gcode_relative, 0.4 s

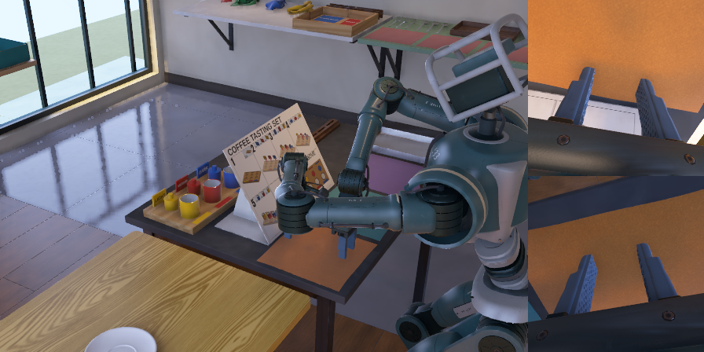R 312 104 44, 0 -1 -100, -1 100 -1, 42. L 483 100 46, 0 1 -100, -1 100 1, 43. Base. Camera -244 1395 1007, 47 -74 -47, -84 -54 0

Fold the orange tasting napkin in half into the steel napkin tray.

T1 G91 G1 X0.0 Y0.1 Z-12.4
T2 G91 G1 X0.0 Y0.0 Z-12.4
